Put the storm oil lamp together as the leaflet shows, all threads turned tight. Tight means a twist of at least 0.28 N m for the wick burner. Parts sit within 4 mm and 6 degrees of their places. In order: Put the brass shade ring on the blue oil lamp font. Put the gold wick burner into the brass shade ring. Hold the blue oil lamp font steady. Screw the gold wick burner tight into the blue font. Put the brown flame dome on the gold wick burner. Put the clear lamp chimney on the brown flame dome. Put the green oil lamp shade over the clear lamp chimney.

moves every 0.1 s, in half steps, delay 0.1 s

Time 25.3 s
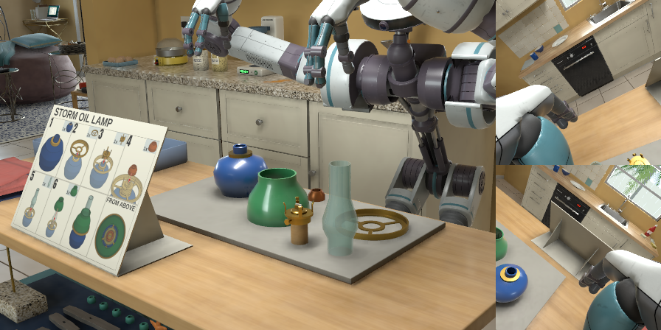C516 R470550716500600500444500417119t521486652i530630654m506630655e471554836 L537548573500600501556499583119t521514652i530370654m506370654e652550597

hold
R496500493500502498500
R490498482501508494500
R478496458499518488500
R464492432499528480500
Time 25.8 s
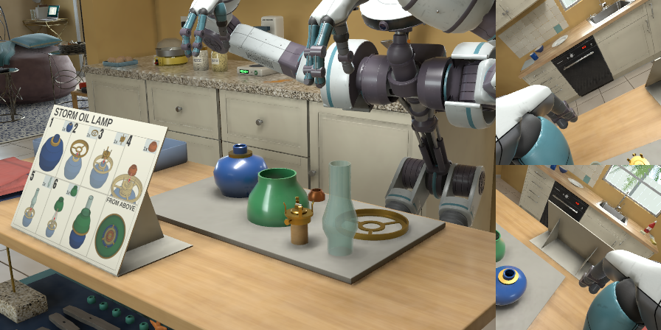C516 R468549712505600500439503421119t521486652i530630654m506630655e473547835 L537548574501600501556499583119t521514652i530370654m506370654e652550597

R451490411500538473500
R441488397499544467500
R438490389496548466500
R435490388496550466500
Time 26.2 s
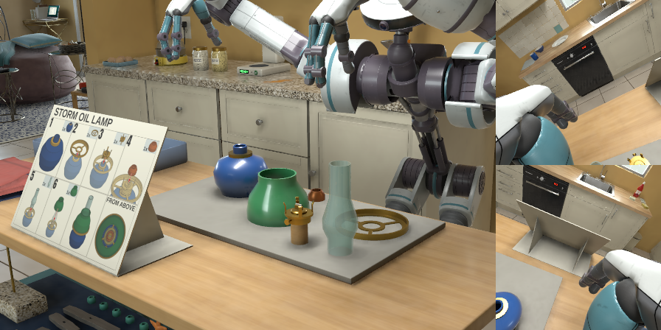C516 R459547695524597497423517439119t521486652i530630654m506630655e477527826 L537548573500600501556499583119t521514652i530370654m506370654e652550597

R438490389497550468500
R438490389497548468500
R438490389497550468500
R437490385496552466500
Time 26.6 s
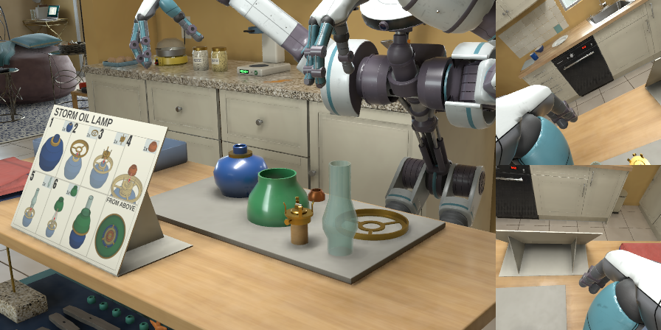C516 R445544669546587482413540472119t521486652i530630654m506630655e478508795 L537548573501600500556499583119t521514652i530370654m506370654e652550597

R437490385496552466500
R438492389496550466500
R440492391498550466500
R442490392499550467500
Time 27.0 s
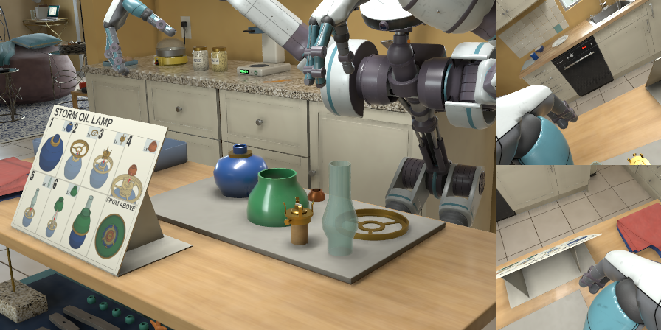C516 R434542648556575465419559498119t521486652i530630654m506630655e477505773 L537548573501600501556499583119t521514652i530370654m506370654e652550597

R448490397497546470500e488538367
R454492406498542472500e480560379
R461496429497532478500e478564403
R475496452499522486500e483556434
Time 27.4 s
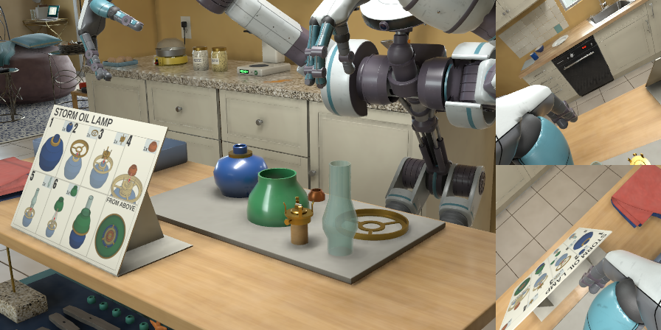C516 R422539625557561445439576522119t521486652i530630654m506630655e474515739 L537548573501600501556499583119t521514652i530370654m506370654e652550597

R487496478498512492500e485538469
Re490518492
R498498502
hold
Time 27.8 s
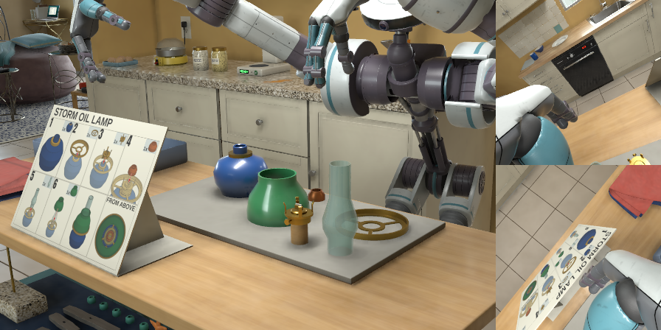C516 R421539622556559442443578525119t521486652i530630654m506630655e472520735 L537548573501600501556499583119t521514652i530370654m506370654e652550597

hold
Lt500502500i500497499m500499500
Lt500510496i500488494m500493496
Lt499519490i500478486m500483489
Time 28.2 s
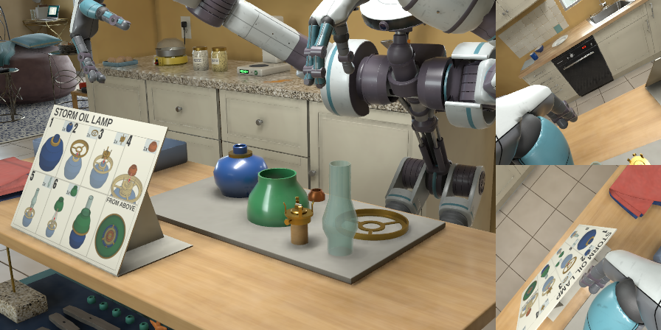C516 R420539622556559442443578525119t521486652i530630654m506630655e472521735 L537548573500600501556499583119t521517651i530367652m506368654e652550597

Lt501524485i500474480m500479486
Lt499521483m500480484
Lt501513487i500490490m500489489
Lt502507492i500496494m500491491
